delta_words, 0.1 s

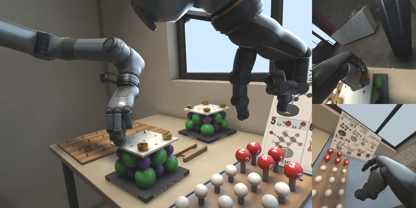R 163 86 332, 0 100 0, 97 0 22, 40, tips 17 8 124, 27 84 125, 6 44 75, -13 40 67. L -112 201 579, 1 100 -1, 16 1 99, 18, tips 17 -32 123, 25 -67 124, 6 -64 123, -13 -42 57. Base. Camera 329, -2 20 98, 100 8 0

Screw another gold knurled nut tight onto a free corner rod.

R left 1 near 1 tipaway 0 close 1t500500500i500500500m500500500r500500500 L left 1 up 1 near 1 cw 28 close 15t502486496i499508498m500505498r500500501 B500500500
